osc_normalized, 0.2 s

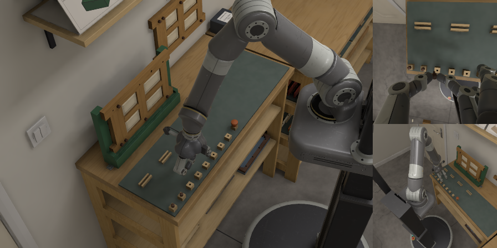R 495 184 125, 12 8 -99, -24 -96 -11, 7, tips 0 -17 175, 30 105 172, 0 13 178, -30 104 172. Base. Camera 113 1133 1505, 24 -62 -75, -95 -31 -5

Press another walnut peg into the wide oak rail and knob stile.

[0.067, -0.018, 0.159, 0.008, -0.223, 0.035, 1.00, 0.000, 0.000, 0.000, 0.000, -0.025, 0.014, 0.000, -0.003, -0.006, 0.000, -0.023, 0.011, 0.000, 0.000, 0.000]
